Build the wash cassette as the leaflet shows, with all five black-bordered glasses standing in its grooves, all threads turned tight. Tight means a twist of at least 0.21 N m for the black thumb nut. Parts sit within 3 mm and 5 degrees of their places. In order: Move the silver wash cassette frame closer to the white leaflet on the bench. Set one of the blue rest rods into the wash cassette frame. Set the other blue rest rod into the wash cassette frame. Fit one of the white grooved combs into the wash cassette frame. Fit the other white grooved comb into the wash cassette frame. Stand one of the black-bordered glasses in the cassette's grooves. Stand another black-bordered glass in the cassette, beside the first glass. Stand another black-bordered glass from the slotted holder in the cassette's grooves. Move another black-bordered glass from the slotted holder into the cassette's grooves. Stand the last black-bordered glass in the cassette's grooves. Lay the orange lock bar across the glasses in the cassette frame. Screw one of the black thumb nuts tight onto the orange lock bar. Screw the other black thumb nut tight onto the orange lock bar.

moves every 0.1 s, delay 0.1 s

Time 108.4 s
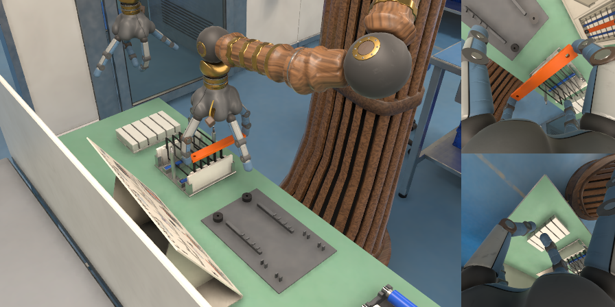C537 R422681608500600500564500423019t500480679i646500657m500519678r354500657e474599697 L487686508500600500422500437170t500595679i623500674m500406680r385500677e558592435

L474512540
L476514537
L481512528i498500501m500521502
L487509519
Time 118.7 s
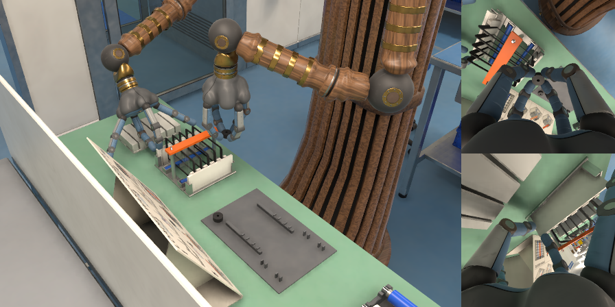C537 R441712540541576449548435442022t500480679i646500657m501522680r354500657e476626652 L494688523500600500582500557024t500522678i521500679m500479678r478500678e593644505

L490500522500469500500r507501497
L490499522500469501500
Rm497493497 L490499522500469501500
L490500521500469500500
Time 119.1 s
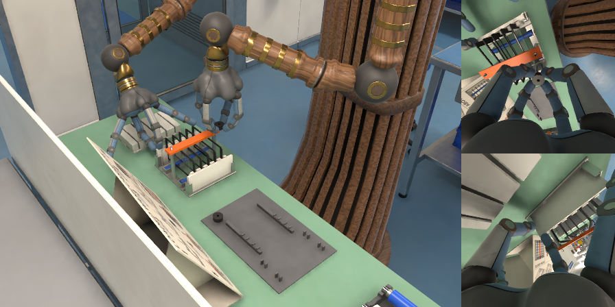C537 R441712540541576449548435442022t500480679i646500657m501521680r354500657e476626652 L489688534500600500542500591024t500522678i521500679m500479678r478500679e588645518

L492503517500472500500
Rm497493497 L495506512500476501500
L498507506500481501500
Rm497492497 L500506502500487500500
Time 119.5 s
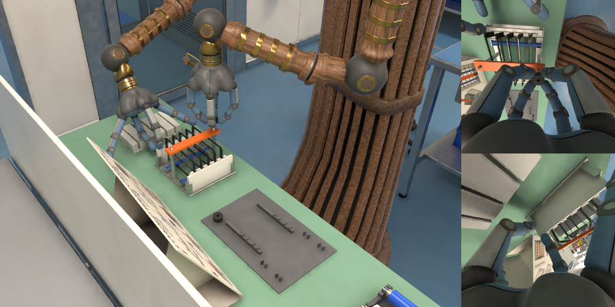C537 R441712540541576449548435442022t500480679i646500657m500521680r354500657e476626651 L485690542500600500501500600024t500522678i521500679m500479678r478500679e584645526

L501504500500492500500
Rm497492496 L501502500
Rm497492496
hold
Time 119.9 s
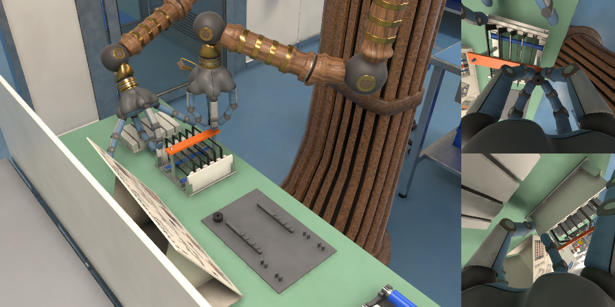C537 R441712540541576449548435442021t500480679i646500657m500521679r354500657e476626651 L484692542501600500487500599024t500522678i521500679m500479678r478500679e584645526

hold
L502501499
Rm497491497 L502503499
L502504499500500501500
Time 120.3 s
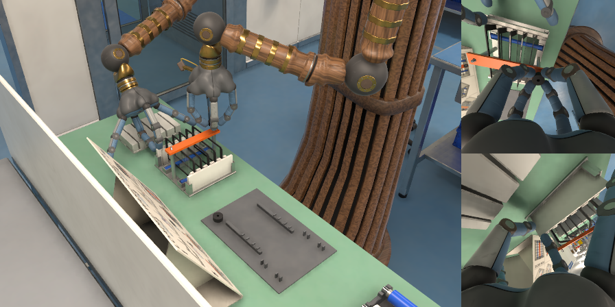C537 R441712540541576449548435442021t500480679i646500657m500521679r354500657e476626651 L484692542500600500487500599024t500522678i521500679m500479678r478500679e584645526

Rm497491496 L502504499
L502505499
Rm497491496 L501505499501500500500
R501503500m497491496
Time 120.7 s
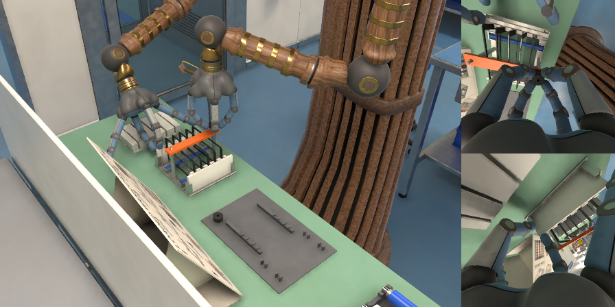C537 R441712540541576449548435442021t500480679i646500657m500520679r354500657e476626651 L485695542500600500487500599024t500522678i521500679m500479678r478500679e585645524

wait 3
Rm497490496
hold
hold
L501500500500512500500
Rm497490495 L501499500500526500500
L501499500500537501500
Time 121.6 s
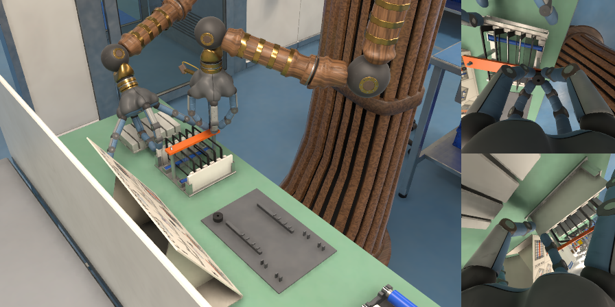C537 R441712540541576449548435442020t500480679i646500657m500520679r354500657e476626651 L485695542500600500494500600023t500522678i521500679m500479678r478501679e585645524

R501502500 L501499500500543501500t500494497i492501496r508498496
L502499500500546500500
R501503500 L502499500499547500500
L501499500500546500500
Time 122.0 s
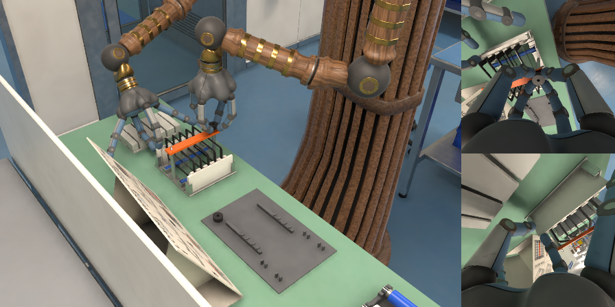C537 R441712540541576449548435442020t500480679i646500657m500519679r354500657e476626652 L485695542500600500545500589023t500522678i521500679m499479678r478501679e585646523

L501499500500546500500
L502499500500547500500
Rm497491496 L502499500500547500500
L502499500500546500500e500500504
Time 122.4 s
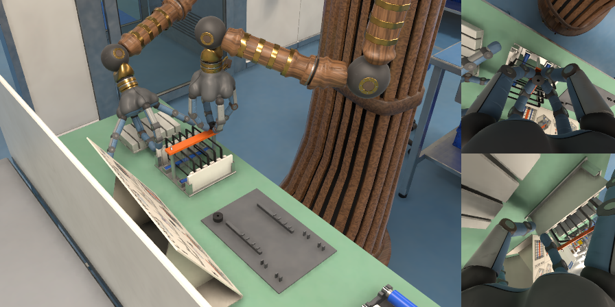C537 R441712540541576449548435442020t500480679i646500657m500519679r354500657e476626652 L485695542500600500596500529023t500522678i521500679m500478679r478500679e585645523

L502499500500546501500
L502499500500546500500
L502499500500547500500
L502499500500547500500
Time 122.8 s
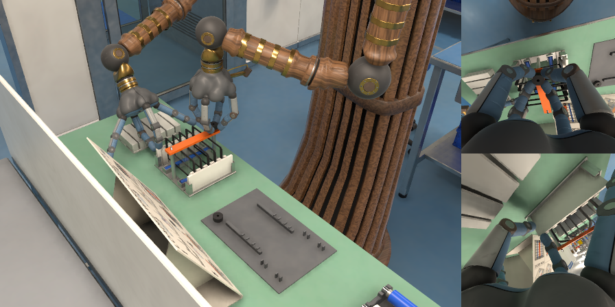C537 R441712540541576449548435442020t500480679i646500657m500519679r354500657e476626652 L485695542500600500592500460023t500521678i521500679m500478679r478500679e585645522

Rm496492496 L502499499500546500500e500500504
L502499499500546500500
L502499499500546500500i493502496m502508496
L502499499500547501500
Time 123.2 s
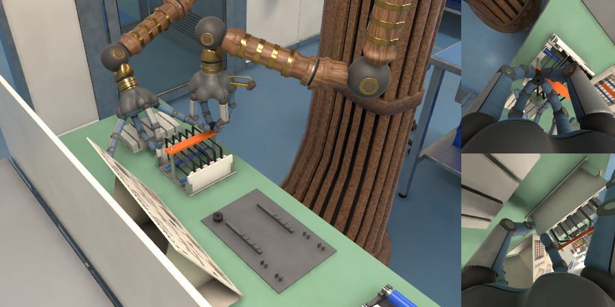C537 R441712540541576449548435442020t500480679i646500657m500520679r354500657e476626652 L485695542500600501544501410023t500521678i521499678m499478679r478500679e585645522

L502499499500547501500
L502499499499546500500e500500506
L502499499499546500500
L502499499500546500500
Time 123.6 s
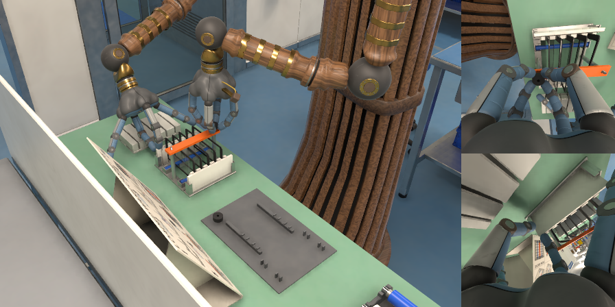C537 R441712540541576449548435442020t500480679i646500657m500520679r354500657e476626652 L485695542500600500474500403023t500522678i521500678m500479679r478500679e585645521

Rm497491496 L502499499500547500500
L502499499500547500500
L501499499500546500500
L501499499500546501500t500495497i494501497m501506497r507499496e500500504
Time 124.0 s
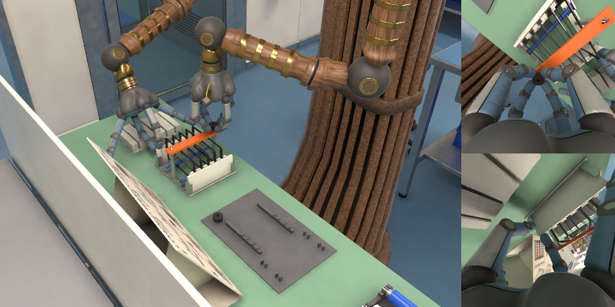C537 R441712540541576449548435442020t500480679i646500657m500520679r354500657e476626652 L485695542500600501418500443023t500522678i521500678m500479678r478500679e585645521

L502499499500535501500t500498499i497500499m500503499r503500499
L502499498499518500500t500501500i499500500m499500500r499500500
L501499499499509500500t500501500i501500500m500499500r499500500
L501500499500507500500t500501500i502500500m501498500r499499500
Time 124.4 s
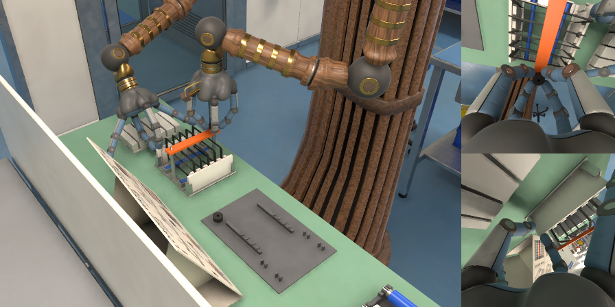C537 R441712540541576449548435442020t500480679i646500657m500520679r354500657e476626652 L485695542500600500401500489024t500523678i522500678m500478679r477500679e585645522

L501500499500507500500t500502500i503500500m501497500r498499500
L502500500500507500500t500503500i504500500m500497500r497499500
L502500500500507500500t500502500
L501500499500507500500m500497500e498500492
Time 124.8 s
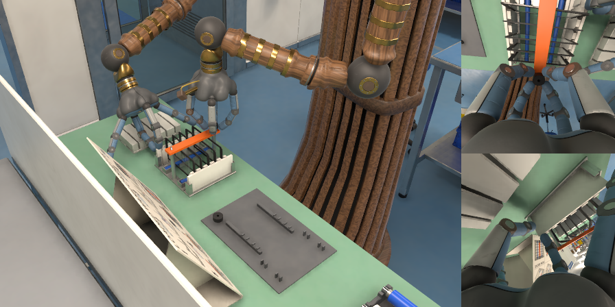C537 R441712540541576449548435442020t500480679i646500657m500520679r354500657e476626651 L485695542500600500400500502030t500525678i524500679m500476679r474500679e585645522

Rm497491497 L501499500500505500500t500501500i502500500r499500500
hold
L501499499501498501500
Rm497491496 L501500499501493501500
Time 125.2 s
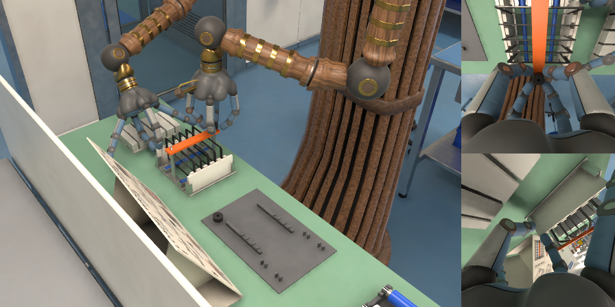C537 R441712540541576449548435442020t500480679i646500657m500520679r354500657e476626652 L485695542500600500400500509034t500527678i527500678m500473679r473500679e584645520

L502500499500491500500
L502499500500490500500
Rm497491495 L501499500500490500500
L501499500500490500500
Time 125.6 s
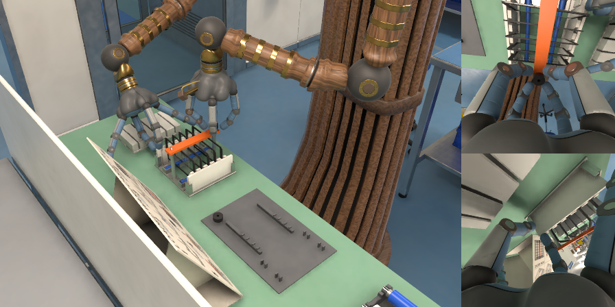C537 R441712540541576449548435442020t500480679i646500657m500520679r354500657e476626652 L485695542500600500400500497035t500527678i527500678m500473679r473500679e584645519

L502500500500480500500
L502500500500465500500
R502502500 L502500499500455500500
L502499499500452500500
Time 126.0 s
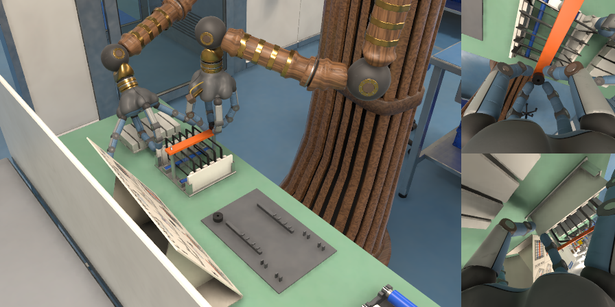C537 R441712540541576449548435442020t500480679i646500657m500520679r354500657e476626652 L485695542500600500407500464035t500527678i527500678m500473679r473500679e585645520

R501502500 L501499500500452500500
L501500500500453500500
L502500500500453500500
L502500499500452500500
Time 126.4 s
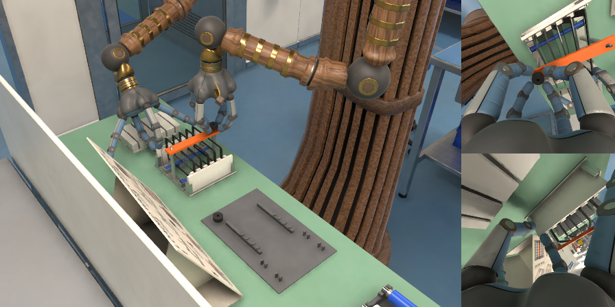C537 R441712540541576449548435442020t500480679i646500657m499519678r354500657e476626652 L485695542500600500454500411035t500527678i527500678m500473679r473500679e585645521

Rm498492497 L501500499500452500500e501500507
L501500499501452500500
L502499500501453500500
L502499500500453500500
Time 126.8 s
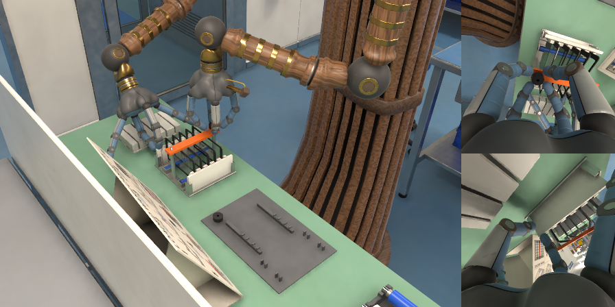C537 R441712540541576449548435442020t500480679i646500657m499519679r354500657e476626652 L485695542500600500525500403035t500527678i527500678m500473679r473500679e585645521

L501500499500452500500
Rm498492496 L501500499500452500500
L502500500500453500500
L502499500500453500500e500500507
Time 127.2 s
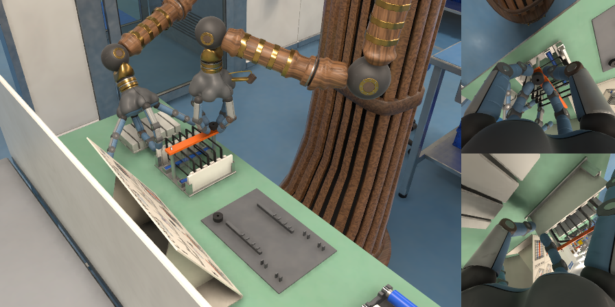C537 R441712540541576449548435442020t500480679i646500657m500519679r354500657e476626652 L485695542500600500583500445035t500527678i527500678m500473679r473500679e585645521

Rm499493496 L502499499501452500500
L501499499501452500500
L501500500500453500500
Rm499493497 L501500500500453500500
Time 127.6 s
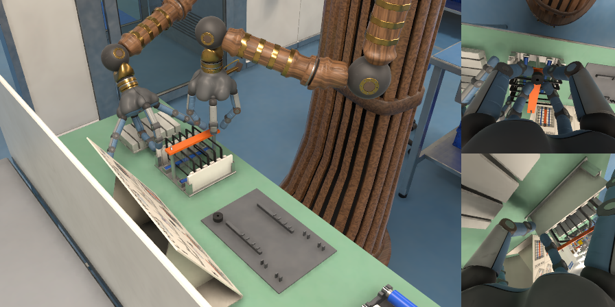C537 R441712540541576449548435442020t500480679i646500657m500520678r354500657e476626652 L485695542500600500599500514035t500527678i527500678m500473679r473500679e585645522

L502500500500452500500
L502499500501452500500
L501499500501453500500
L501500499500453500500
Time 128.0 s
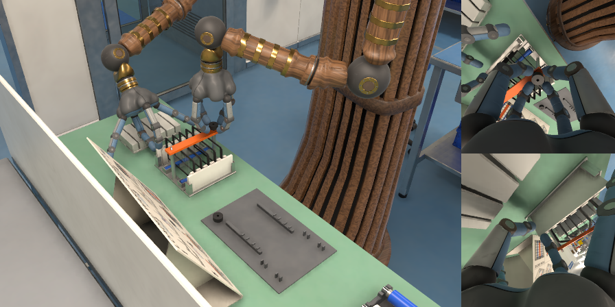C537 R441712540541576449548435441020t500480679i646500657m500520679r354500657e476626652 L485695542500600500565500576035t500527678i527500678m500473679r473500679e585645522

R501503500 L502500500500452500500
L502500500500452501500
R502502500 L501499499500453501500
L501499499500453500500e500501508
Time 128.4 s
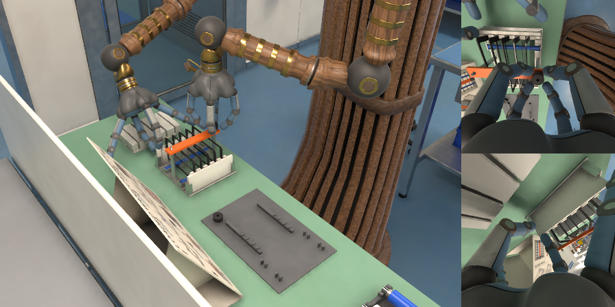C537 R441712540541576449548435442021t500480679i646500657m500520679r354500657e476626652 L485695542500600500498500600035t500527678i527500678m500473679r473500679e585645521

L501500499500452500500
L501500500500452500500m500501500r502500500
Rm499492497 L502499501500458500500t500494501i494500501m500507500r507500500
L502499500500465500500t500489501i489500501m500512500r511500500
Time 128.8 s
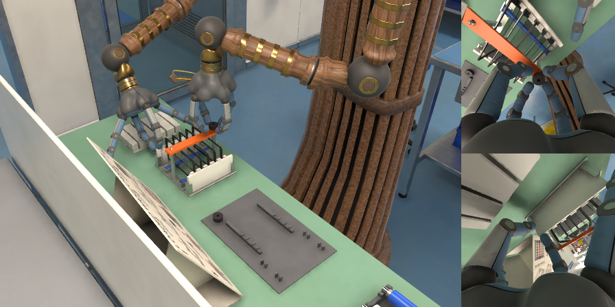C537 R441712540541576449548435441020t500480679i646500657m500520679r354500657e476626652 L485695542500600500432500573035t500527678i527500678m500473679r473500679e585645523

L501500499500478500500t500498500i498500499m500502499r503500499
L501500499500491500500t500497497i494500496m500506496r507500496
Lt500495495i492500494m500509494r510501494
Lm500509496r509501496
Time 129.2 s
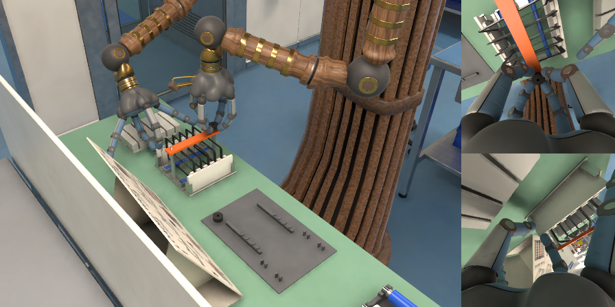C537 R441712540541576449548435441020t500480679i646500657m500520679r354500657e476626652 L485695542500600500411500545025t500522679i523500679m500478679r478499679e585645523

Lt500495498
L501499499500510501500i493500497
L501499499500522501500
L501499499500534500500r509500496
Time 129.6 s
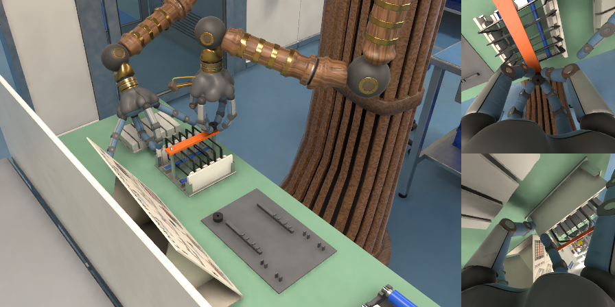C537 R441712540541576449548435441020t500480679i646500657m500520679r354500657e476626652 L485695542500600500414500551023t500522678i522500678m499479678r479500679e585645523

L501499499500542500500
L501499500500545500500
L501499500500546500500e500500505
Rm500491496 L501499500500547500500
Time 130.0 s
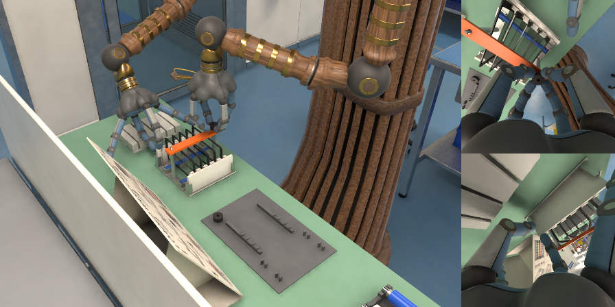C537 R441712540541576449548435441020t500480679i646500657m500520679r354500657e476626652 L485695542500600500456500590023t500522678i521500678m499479678r479501679e585645522

L501499500500546500500
L502499500500546500500
L502499500500546500500
L501499500500546500500i494502497r509498495
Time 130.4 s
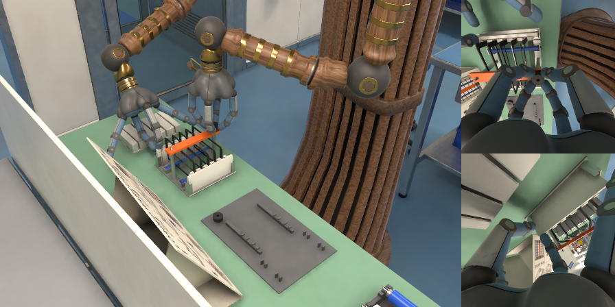C537 R441712540541576449548435441020t500480679i646500657m500520679r354500657e476626652 L485695542500600500525500597023t500522678i522500678m499479678r479501679e585645522

L501499500500547500500e500500504
L502499500500547500500
L502499500500546500500e500500504
L502499500500546500500
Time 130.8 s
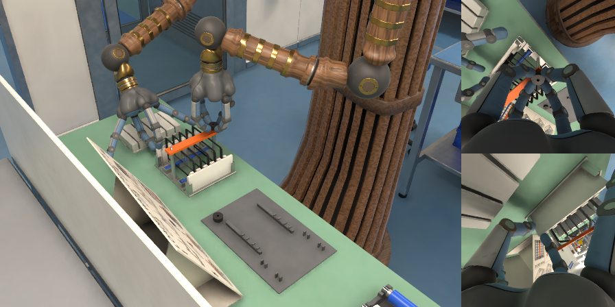C537 R441712540541576449548435441020t500480679i646500657m500520679r354500657e476626652 L485695542500600500582500557023t500522678i522500678m500479678r480500678e585645522

L501499500500546500500
L502499500500546500500
L502499500500546500500e500500503
L502499500500546500500
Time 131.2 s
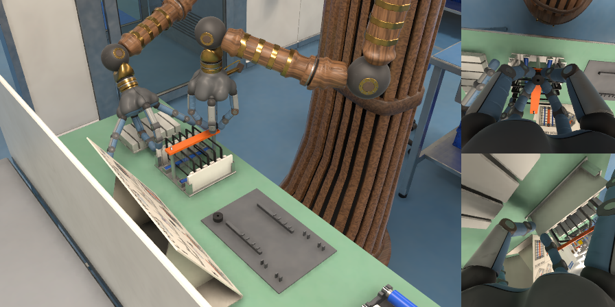C537 R441712540541576449548435441020t500480679i646500657m500520679r354500657e476626652 L485695542500600500600500491023t500521678i522500678m500479678r479500678e585645522

Rm499492496 L502499499500546500500
L502499500500546500500
L502499500500546500500e500500505
L502499499500546500500
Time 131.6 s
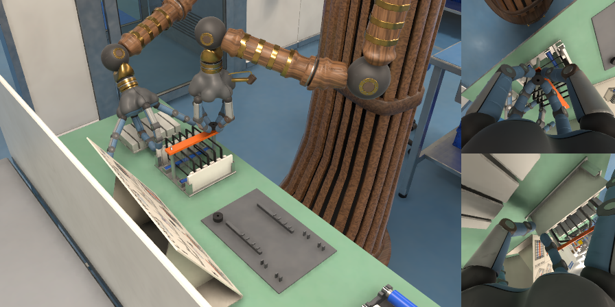C537 R441712540541576449548435442020t500480679i646500657m500520679r354500657e476626652 L485695542500600500570500428023t500522678i522500678m500479678r479500679e585645521

L502499499500547500500
L502499499500548500500m502508496r509500495
L502499499500548501500e500500502
L502499499500548501500
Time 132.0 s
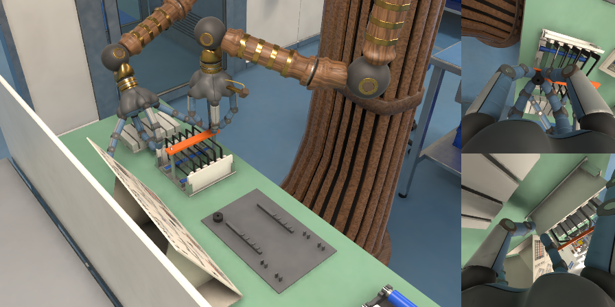C537 R441712540541576449548435442020t500480679i646500657m500520679r354500657e476626652 L485695542500600501505501400023t500521678i522500678m500479678r479500678e585645522

L502499499499548500500
L502499499499548500500
L502499499500548500500
L502499499500548501500
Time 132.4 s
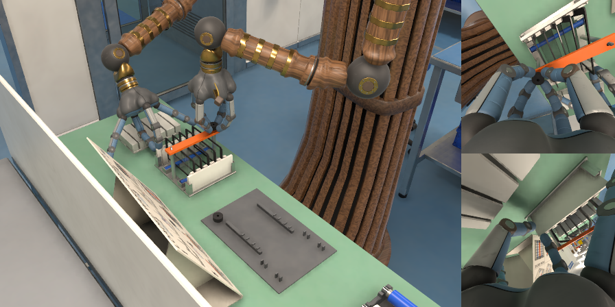C537 R441712540541576449548435442020t500480679i646500657m500520679r354500657e476626652 L485695543500600500437500422023t500522678i522501678m500479678r479500678e585645522

L502499499500548501500
Rm500492496 L501499498500546500500t500496498i495501498m500506497r507500497e499500500
L501499499500535500500t500498499i498500499m500502499r503500499e499500504
L501499499500522500500t500501500i501500500m501500500r499500500
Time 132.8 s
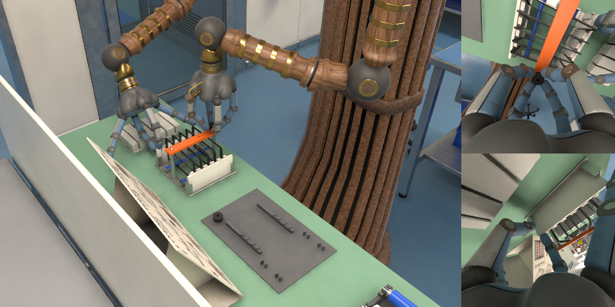C537 R441712540541576449548435441020t500480679i646500657m500519679r354500657e476626652 L485695542500600500401500483023t500522678i522501678m500479678r479500678e584645519

L502500499500515500500t500502500i501500500m501499500
L502500499500513500500t500502500i502501500m501499500r499500500
L502500499500510501500t500503500i503501500m500498500r498500500e496499482
Lt500503500i504500500m500496499r497500499
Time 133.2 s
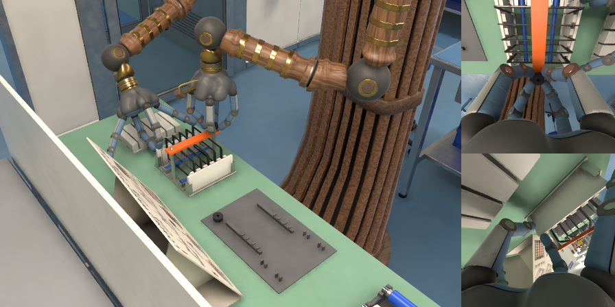C537 R441712540541576449548435441020t500480679i646500657m500520678r354500657e476626652 L485695542500600500401500511026t500524679i523500678m500477679r477500679e584645518

Rm500493497 L501499499500494500500i502500500r496500500e497499491
L501499499501481500500i501500500m500497500r497500500e496498492
L502500500501469500500t500501500i501500500m500498501e498499493
L502500499500461500500r499500500
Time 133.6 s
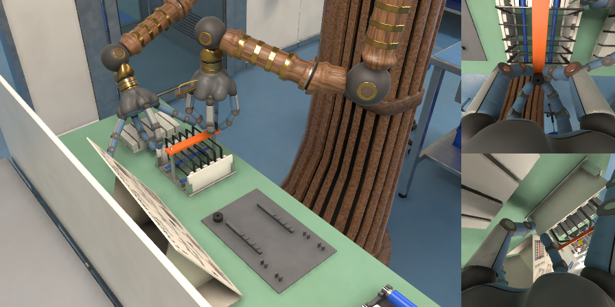C537 R441712540541576449548435441020t500480679i646500657m500520679r354500657e476626652 L485695542500600500400500503033t500526679i526501678m500474678r474500678e582644512

L502499499500457500500i501499500r499500500
L502499501500454500500m500499500
L502500500500452500500
L502500500500451500500
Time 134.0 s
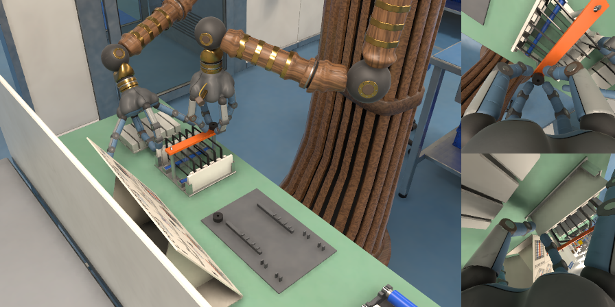C537 R441712540541576449548435441020t500480679i646500657m500520679r354500657e476626652 L485695542500600500419500442035t500527679i527500678m500473679r473500679e584645518

L501500498500452500500
R501503500m500492497 L502499499500452500500
L502499500500452500500
L502500500500453500500
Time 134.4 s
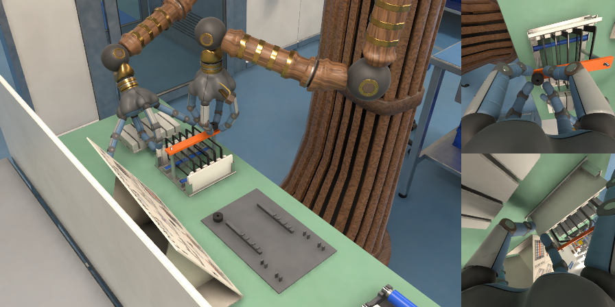C537 R441712540541576449548435441020t500480679i646500657m500520679r354500657e476626652 L484695542500600500470500405035t500527679i527500678m500472679r473500679e585645519

L502500500500453500500
L502500499500452500500
L501499500501452500500
Rm499491496 L501499500501453500500
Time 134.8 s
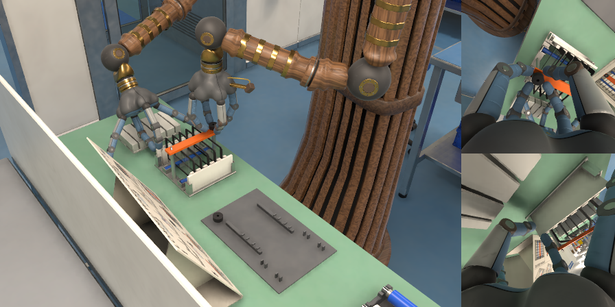C537 R441712540541576449548435442021t500480679i646500657m500521679r354500657e476626652 L485695542500600500549500413035t500527679i527500678m500472679r473500679e585645520

L502500500500453500500
L502500499500452500500e501500508
L501500498500452500500
Rm499490496 L501499499501449500500
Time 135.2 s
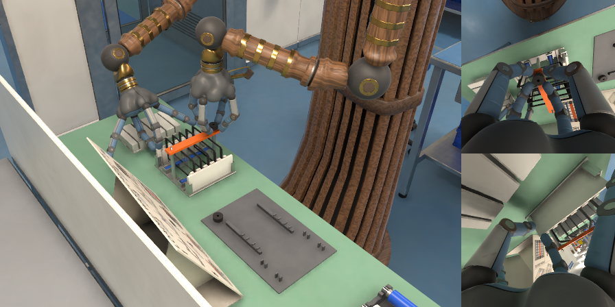C537 R441712540541576449548435442021t500480679i646500657m500521679r354500657e476626652 L485695542500600500594500465035t500527679i527500678m500472679r473500679e585645521

L502499501501451500500
L501499500500453500500
L501500499500453500500
R502503500m499490495 L502500500500453500500
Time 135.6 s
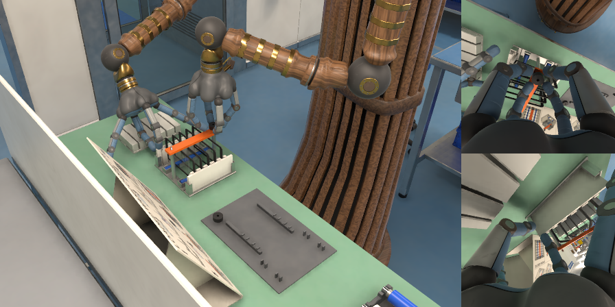C537 R441712540541576449548435442021t500480679i646500657m500520679r354500657e476626652 L485695542500600500592500539035t500527679i527500678m500472679r473500679e585645522

L502500500500452500500
L501499500501452500500
L501499499501453500500
L501500499500453500500
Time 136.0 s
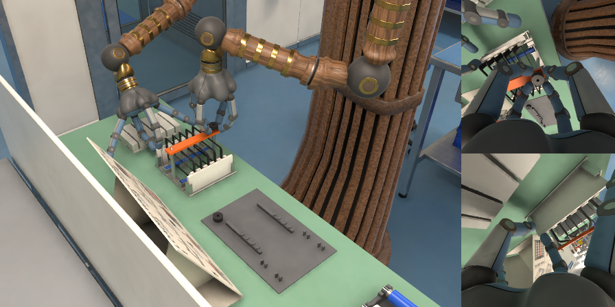C537 R441712540541576449548435442020t500480679i646500657m500520679r354500657e476626652 L485695542500600500543500590035t500527679i527500678m500472679r473500679e585645522

L501500500500452500500
Rm498491496 L502500500500452501500
L502499499500453500500
L501499499500453500500
